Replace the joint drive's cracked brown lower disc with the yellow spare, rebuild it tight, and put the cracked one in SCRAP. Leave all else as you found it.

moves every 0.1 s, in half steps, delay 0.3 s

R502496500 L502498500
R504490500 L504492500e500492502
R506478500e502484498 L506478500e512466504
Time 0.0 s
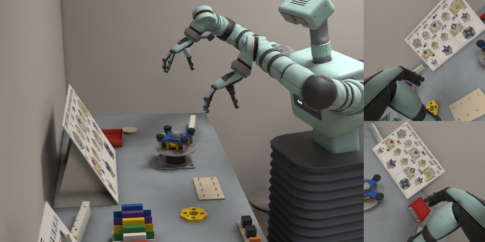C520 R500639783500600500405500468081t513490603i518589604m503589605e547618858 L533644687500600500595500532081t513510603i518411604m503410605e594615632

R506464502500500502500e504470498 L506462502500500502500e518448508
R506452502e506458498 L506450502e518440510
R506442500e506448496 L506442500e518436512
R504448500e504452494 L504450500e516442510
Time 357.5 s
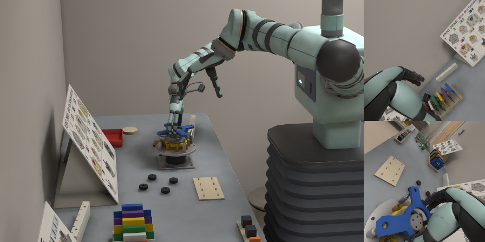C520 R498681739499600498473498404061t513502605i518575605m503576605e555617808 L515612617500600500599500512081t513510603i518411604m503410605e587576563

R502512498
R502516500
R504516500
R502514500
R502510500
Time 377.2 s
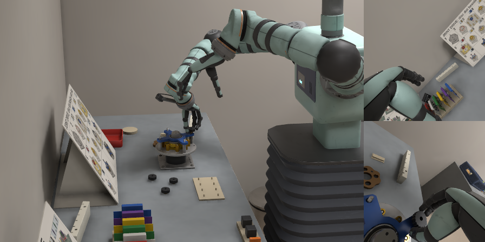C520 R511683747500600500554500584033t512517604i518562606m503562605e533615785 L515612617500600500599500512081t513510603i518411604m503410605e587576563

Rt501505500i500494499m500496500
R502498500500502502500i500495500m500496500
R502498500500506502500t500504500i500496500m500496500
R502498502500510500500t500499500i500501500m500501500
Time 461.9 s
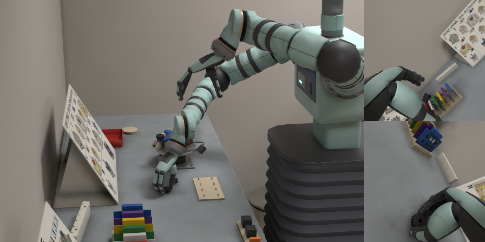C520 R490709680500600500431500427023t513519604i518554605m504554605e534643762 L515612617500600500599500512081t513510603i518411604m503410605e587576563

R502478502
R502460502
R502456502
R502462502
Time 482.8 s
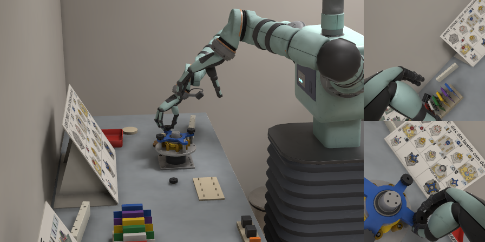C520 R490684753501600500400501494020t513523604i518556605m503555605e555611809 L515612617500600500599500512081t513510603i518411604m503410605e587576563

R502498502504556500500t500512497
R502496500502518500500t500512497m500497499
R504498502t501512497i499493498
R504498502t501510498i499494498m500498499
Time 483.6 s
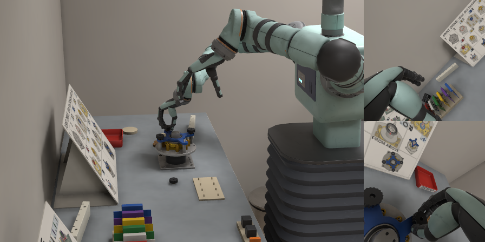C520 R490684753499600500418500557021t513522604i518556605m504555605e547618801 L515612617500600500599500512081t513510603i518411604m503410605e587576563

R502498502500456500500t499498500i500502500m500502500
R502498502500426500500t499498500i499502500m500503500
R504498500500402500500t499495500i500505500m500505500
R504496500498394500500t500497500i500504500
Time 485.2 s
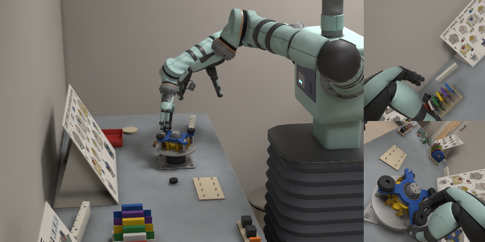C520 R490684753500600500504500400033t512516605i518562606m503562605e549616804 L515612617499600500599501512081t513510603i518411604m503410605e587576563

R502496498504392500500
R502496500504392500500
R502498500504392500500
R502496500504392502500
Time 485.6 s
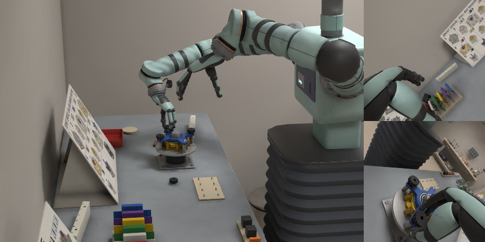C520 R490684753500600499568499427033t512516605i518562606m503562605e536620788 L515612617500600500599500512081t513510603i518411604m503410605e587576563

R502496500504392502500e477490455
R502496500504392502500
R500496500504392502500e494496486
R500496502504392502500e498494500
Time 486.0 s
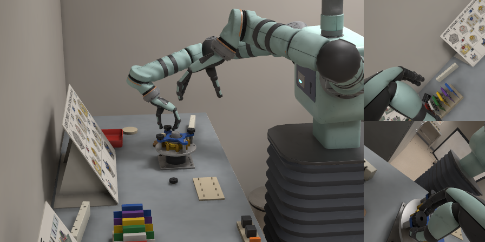C520 R490684753500600498599500510033t512516605i518562606m503562605e530620777 L515612617500600500599500512081t513510603i518411604m503410605e587576563

R502496502504406500500e502492510
R502496500502448500500
hold
hold
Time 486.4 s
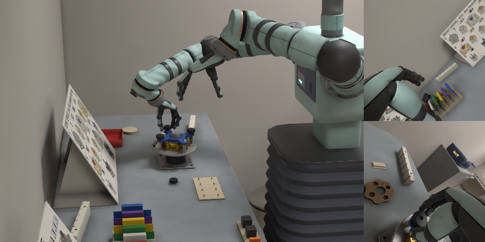C520 R490684753500600500563500577033t512516605i518562606m503562605e530618777 L515612617500600500599500512081t513510603i518411604m503410605e587576563

R502498502500500500500
hold
hold
Rt500505500i500494500m500496500
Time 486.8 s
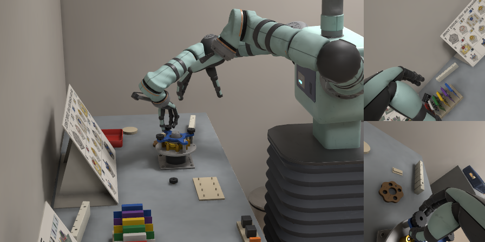C520 R490684753500600500558500582033t512516605i518562606m503562605e530618778 L515612617500600500599500512081t513510603i518411604m503410605e587576563

R502496500500502502500t500506500i500493500m500495500
R502496500500506502500t500506500m500495500
R502498502500510500500t500505499i500495499m500498500
R502498500500524500500t502518494i499486495m500495498
R502496500500542500500t504530488i499479492m500492496
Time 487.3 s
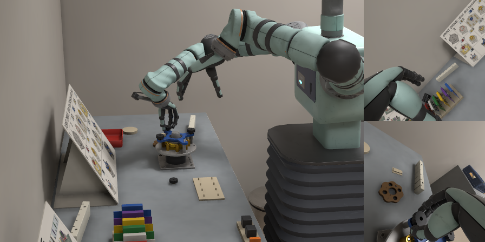C520 R490684753500600500559500580024t513520605i518557606m503558605e530618778 L515612617500600500599500512081t513510603i518411604m503410605e587576563

R502496502500570500500t504528489i499480492
R502496502500594500500i498480492m500493497
R502496502498604500500
R502496502498608502500t505523492i498483494m501494498
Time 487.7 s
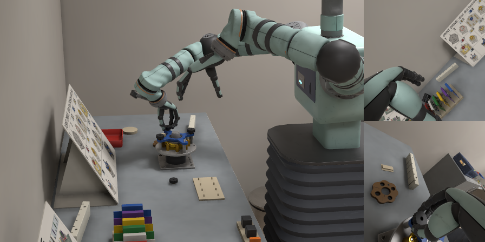C520 R490684753500600501583500556019t511523604i519555605m503555604e528616775 L515612617500600500599500512081t513510603i518411604m503410605e587576563

R502496500500608502500t504519494i499485495m501495499
R502496500500606500500t503515495i500487496m501497499e525512545
R502498500498606500500t503512497i499489497m500498500e539522561
R502496502498606500500t502509498i499491498
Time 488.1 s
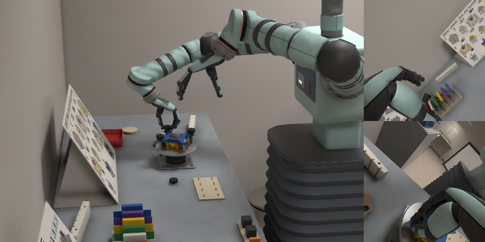C520 R490684753500600501595501469020t512523604i518556606m503555605e530616779 L515612617499600500599501512081t513510603i518411604m503410605e587576563

R502496502498606502500m500499500
R502498502500606502500
R502498502500606502500t502509498
R502498502498606502500t501508498e557470561
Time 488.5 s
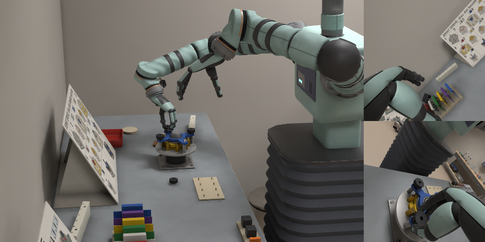C520 R490684753500600501542501409021t513523604i518557606m503556605e540618794 L515612617500600500599500512081t513510603i518411604m503410605e587576563

R502498502498606502500
R502498502500604502500t501509498
R502498502500588502500t501511497i499488496m500498499
R502498502498570502500t501512497i499487496m500497499
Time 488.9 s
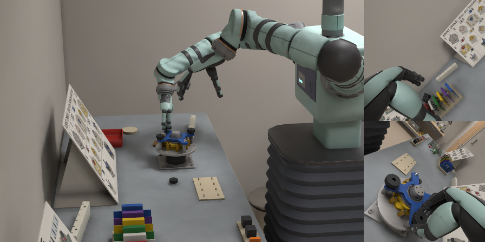C520 R490684753501600501473501404021t513522604i518557606m503556605e552611807 L515612617500600500599500512081t513510603i518411604m503410605e587576563

R504498502498562502500t500513496
R506498500500566500500t501516495i499486496m500497499e514512510
R504498500502574500500i499485496e516546510
R502498502502582502500m501496499
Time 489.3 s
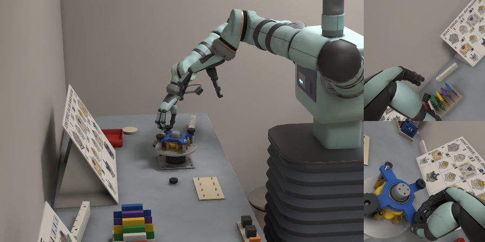C520 R490684753501600500424501435021t513523604i518556606m503555605e555603809 L515612617500600500599500512081t513510603i518411604m503410605e586576563

R502498502500594504500
R502498500500602502500t501514496i498487496
R502498500502606502500t501512497i498488496m500497499e453540459
R502498500502600500500t501511497i499489496m500498499
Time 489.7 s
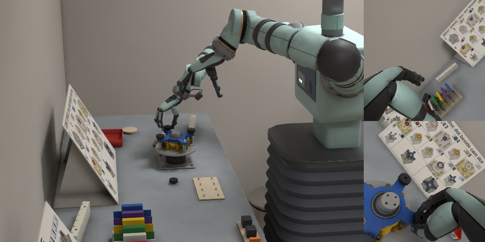C520 R490684753501600499400501493020t513523604i519556606m504555605e556612809 L515612617499600500599500512081t513510603i518411604m503410605e587576563

R502496500504562500500t501510497i499490497m500499499
Rm500499500
R504496502502502500500t502513497
R504496502t502515496i499489497m500498499
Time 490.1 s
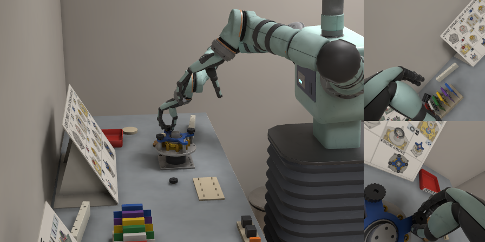C520 R490684753500600499417500556021t512521604i518555605m504555604e548619802 L514612617500600500599500512081t513510603i518411604m503410605e586576563

Rt502513497i499490497
R502496502500496500500t500504499i500496499m500499500
R502496502500490500500t500499500i500501500m500501500
R504496502500476500500t500498500m500502500
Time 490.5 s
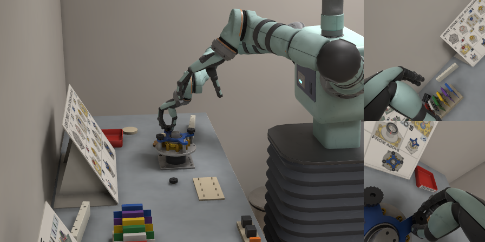C520 R490684753500600500418500557021t513522604i518556606m504555604e547619801 L515612617499600500599500512081t513510603i518411604m503410605e587576563

R504498500500458500500t500498500i500502500m500503500
R502498502500430500500t499498500i500502500m500503500
R502498500500404500500t499496500i500504500m500504500
R504498500500392498500t500497500i500504500
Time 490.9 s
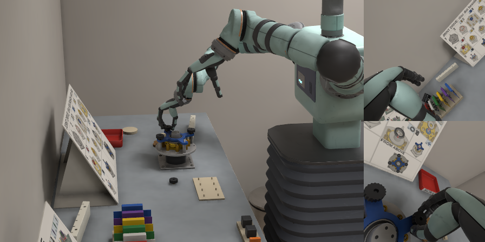C520 R490684753500600500409500541026t513519604i518558606m503557605e550618804 L515612617500600500599500512081t513510603i518411604m503410605e587576563

R504496500498394498500e518450518
R502494502496410500500m500501500
R500494502498424502500
R498496502498432502500i499500499
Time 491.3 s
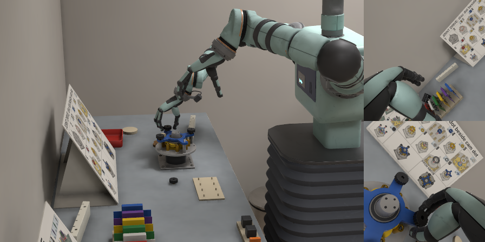C520 R491685753501600501406502467032t512516604i518562606m503561605e557610810 L515612617499600500599501512081t513510603i518411604m503410605e587576563

R498496502498430500500
R498496500500422500500m500501501e492546492
R502496498498414500500
R502496498498404498500
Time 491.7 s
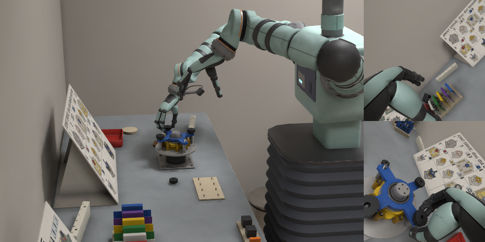C520 R490685754500600501437501422033t513516604i518562605m503561605e556606810 L515612617500600500599500512081t513510603i518411604m503410605e587576563

R500496498498396500500
R502496498500392500500e436530438
R502496496502392500500
R502496498502392500500
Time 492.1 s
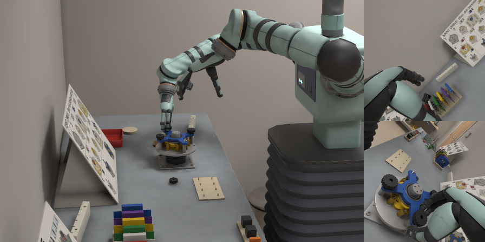C520 R490684753500600500504500400034t513516604i517562605m503562606e550617804 L515612617499600500599501512081t513510603i518411604m503410605e587576563

R502496498504392500500
R502496498504392500500
R502496500504392500500e458496427
R502496500504392502500
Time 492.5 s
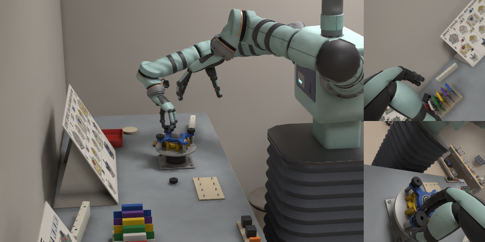C520 R490684753500600499576499435034t513516604i517562605m503562606e537621788 L515612617500600500599500512081t513510603i518411604m503410605e587576563

R502496500504392502500e475490455
R502496500504392502500
R500496502504392502500e492492486
R500496502504394502500e498490500
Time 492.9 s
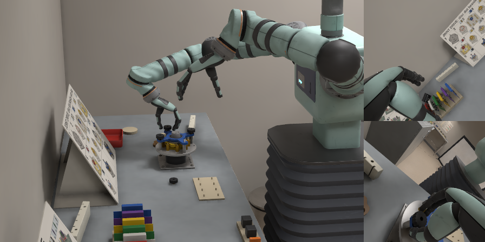C520 R490684753500600498599500510034t513516604i517562605m503562606e530620777 L515612617500600500599500512081t513510603i518411604m503410605e587576563

R502496502504408502500e502490508
R502496500502448500500
R502496500500484500500
hold
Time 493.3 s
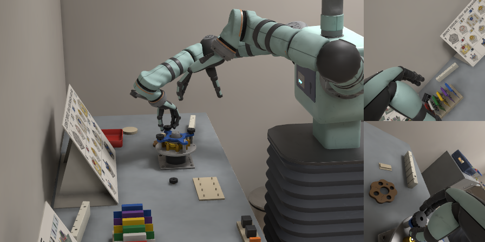C520 R490684753500600500560500580034t513516604i517562605m503562606e530618777 L515612617500600500599500512081t513510603i518411604m503410605e587576563

hold
R502498502t500504500i500497500m500495499
R502498502500502500500t500505500i500496500m500494499
R502498500500506500500
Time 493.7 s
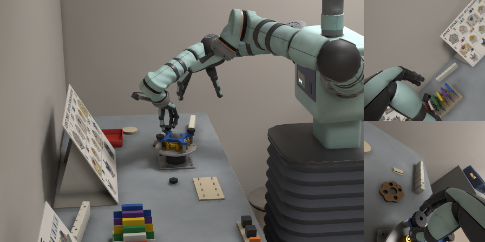C520 R490684753500600500558500582034t513516604i517562605m503562606e530618778 L515612617500600500599500512081t513510603i518411604m503410605e587576563

R502496500500510500500t500504500i500497500m500497500
R502496500500524500500t500503500i500497500
R502498502500544500500t501509498i500495499m500498499
R502498502500570500500t504529488i499482494m500491496
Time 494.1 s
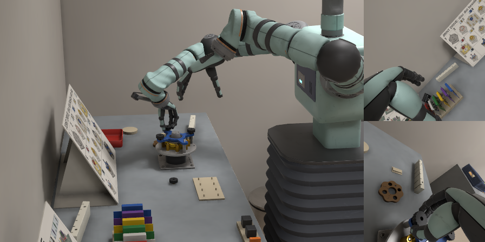C520 R490684753500600500561500579025t513521604i517559605m503557605e530618777 L515612617500600500599500512081t513510603i518411604m503410605e587576563

R502496502500594502500t507544474i499471487m501484493
R502496502500604502500t508544472i499471485
R502496502500608500500t507542474m501484493
R504496504500608500500t507538479i498474488m500485494
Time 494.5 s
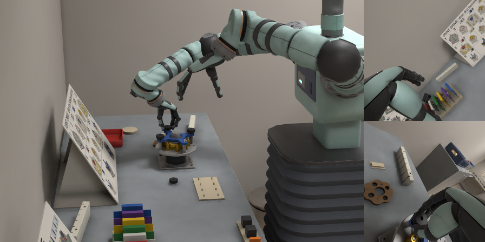C520 R490684753500600500592500539019t512524604i517557605m503555604e528616775 L515612617500600500599500512081t513510603i518411604m503410605e587576563

R504496502498606500500t507533484i498478491m499487495e527518551
R502496502498606500500t508527489i497483494m499490497
R504496504500608500500t509520493i496488496m499494498
R504496502500608502500t508513496i496492498m500496499
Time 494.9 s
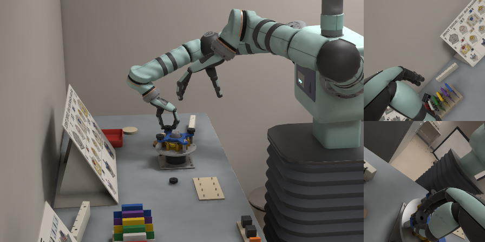C520 R490684753500600500592500460018t509524604i521555604m504555604e532617782 L515612617500600500599500512081t513510603i518411604m503410605e587576563

R504496502498608502500t506510498i498494499m500497500
R504496502498608502500t504507499i499495499m501499500
R504496502498606502500t503506499i499495499
R504498502500606502500
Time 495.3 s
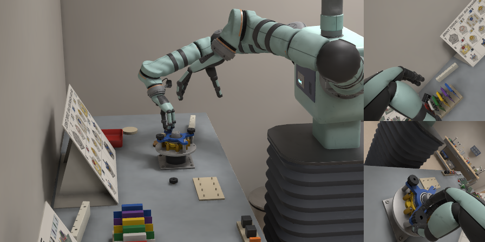C520 R490684753500600501533501406020t513523604i518557605m503554605e543616798 L515612617500600500599500512081t513510603i518411604m503410605e587576563

R506498502500604500500t502509498i499493498m500498499e535448531
R506498500498588502500t501513497i500490498m500496499
R506498500498570502500t501517494i500487496m500495498
R506498498498562500500t502519494i499486496m501495498
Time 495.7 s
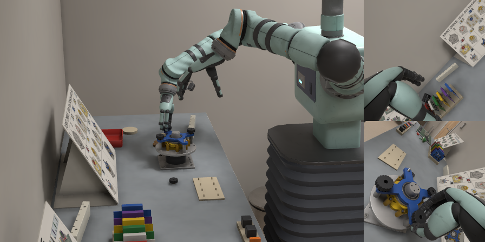C520 R490684753501600502455502411021t514523604i517558605m503555605e554608808 L515612617500600500599500512081t513510603i518411604m503410605e587576563

R506498496498564500500t502517494e514516510
R506498496500572502500t503516495i499487496
R504498498500582502500t503515495e506546504
R504496498500592502500
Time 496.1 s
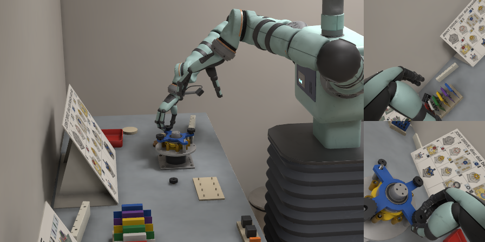C520 R490685753501600501417501445020t513524604i517558605m503555605e556604810 L515612617500600500599500512081t513510603i518411604m503410605e587576563

R502496496500602502500t502516495
R502496496502606502500t502518494i499486496m500494498
R502496496502602502500t503520493i499486496
R500496498502566502500
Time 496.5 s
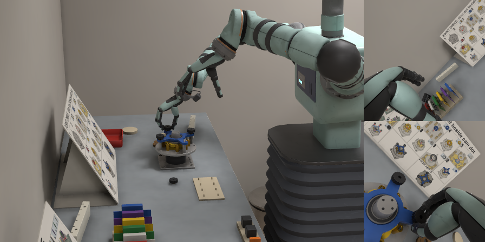C520 R490685753501600499401501511020t513523604i518557605m504554604e554613808 L515612617500600500599500512081t513510603i518411604m503410605e587576563

R500496498502524502500
hold
Rt503518494i500488496m501496499
Rt503514496i500490497m501497499
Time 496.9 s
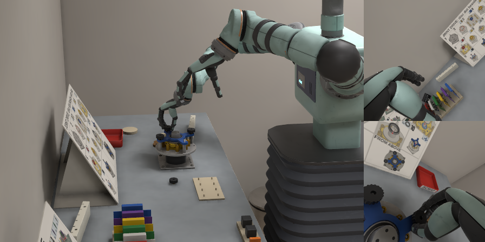C520 R490685753500600499418500557020t513523604i517557605m503554604e547619801 L515612617500600500599500512081t513510603i518411604m503410605e586576563

R500496500502496500500t501506499i500496499m500499500
R500496498502492500500t499500500i499500500m499500500
R500496498500478500500t500499500i499501500m500501500
R502496500500460500500t500499500i500502500m500502500
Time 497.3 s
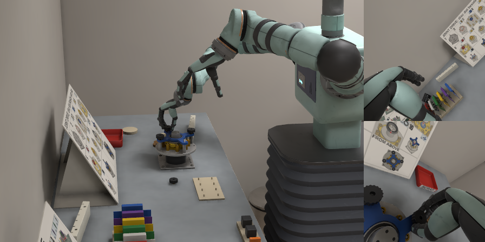C520 R490684753500600500417500556020t513522604i518557605m503554605e547619801 L515612617500600500599500512081t513510603i518411604m503410605e586576563

R502496502500432500500t500499500i500503500m500502500
R504498500498406500500t500496500i500505500m500506500e543464539
R504498502498394500500t500496500i500503500
R504498502498394500500i500501500
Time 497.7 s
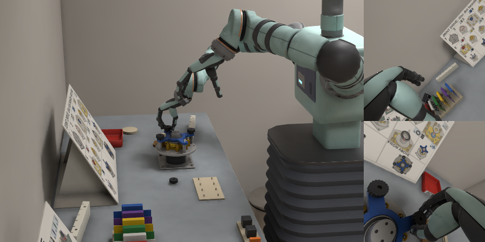C520 R490684753501600501404501528025t513520605i517559605m503556605e552616806 L515612617500600500599500512081t513510603i518411604m503410605e587576563

R502496502498408500500m501502500e504454506
R500494502498424502500
R498494502498434500500
R498496502500432500500e492514494
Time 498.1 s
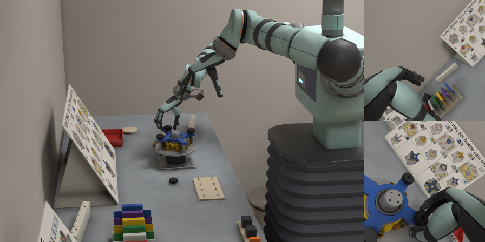C520 R491685753501600501415501448033t513516605i517562605m503562605e557607810 L515612617500600500599500512081t513510603i518411604m503410605e587576563

R500496500500424500500
R504496500498418500500
R502496498498406500500
R500496498498396498500
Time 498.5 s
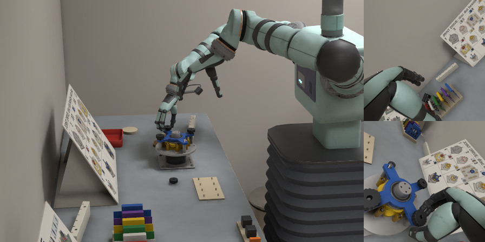C520 R490685753500600502447502415033t513516605i517562605m504562605e555608809 L515612617500600500599500512081t513510603i518411604m503410605e587576563

R500498498500394498500
R502498498500392500500
R502496498502392500500
R502496498504392500500e438504417
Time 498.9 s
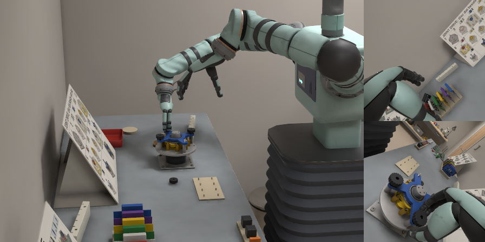C520 R490685753500600500520500402033t513516605i517562605m504562605e546618801 L515612617500600500599500512081t513510603i518411604m503410605e587576563

R502496498504392500500
R502496500504392500500
R502496500504392502500
R502496500504392502500e477492453
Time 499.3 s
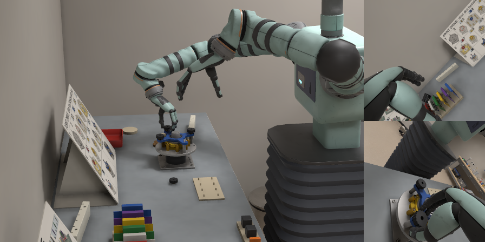C520 R490685753500600499585499448033t513516605i517562605m504562605e534620785 L515612617500600500599500512081t513510603i518411604m503410605e587576563

R502496500504392502500
R502496502504392502500
R502496502504392502500e496492498
R502496500504400502500e500488506
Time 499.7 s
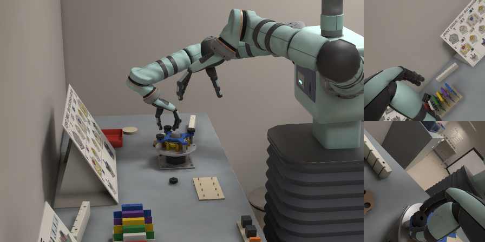C520 R490684753500600498596500526033t513516605i517562605m504562605e529620776 L515612617500600500599500512081t513510603i518411604m503410605e587576563

R502496500502438500500
hold
hold
hold
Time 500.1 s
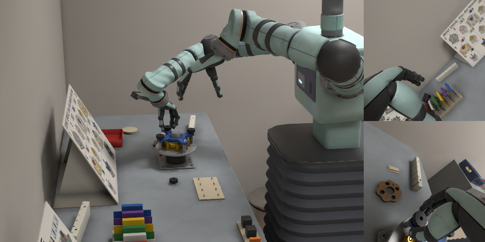C520 R490684753500600500558500581033t513516605i517562605m504562605e530618777 L515612617499600500599500512081t513510603i518411604m503410605e587576563

hold
Rt500504500i500498500m500498500
Rt500506500i500496500m500495500
R502498502500504500500i500496500
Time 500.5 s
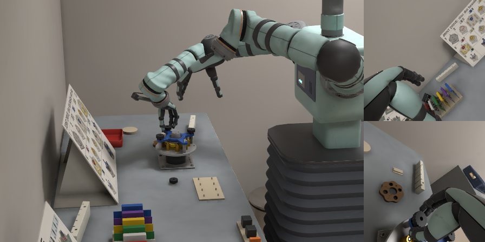C520 R490684753500600500558500582033t513516605i517562605m504562605e530619777 L515612617500600500599500512081t513510603i518411604m503410605e587576563

R502498502500512500500t500504500i500496500m500495500
R502498500500526500500t500506499m500499500
R502498500500542500500t503526490i500485495m500493497
R502496502500570502500t506542477i499474488m500487494
R502496502500594502500t507542476i499473487m500486494
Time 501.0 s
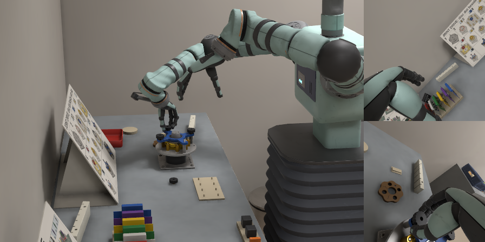C520 R490684753500600500566500575024t512521605i517558605m504557605e529618776 L515612617500600500599500512081t513510603i518411604m503410605e587576563

R504496502500604500500t507540478i497474488m501486494
R504496502498606500500t508534483i495478491m501487496
R504496502498608502500t508529487i497481493m501491497
R504496500500606500500t508523492i499485496m500493498e525512547
